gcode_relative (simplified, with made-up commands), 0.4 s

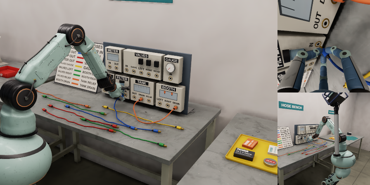R 664 -53 66, 78 11 -62, -63 18 -76, 12, tips 0 -12 146, 13 6 146, -14 7 146. Base. Camera -787 -1092 748, 79 50 -35, 53 -85 1

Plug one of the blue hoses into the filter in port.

G91 G1 X16.2 Y2.5 Z-0.9 A0.1 B0.0 C-0.2 S0.0
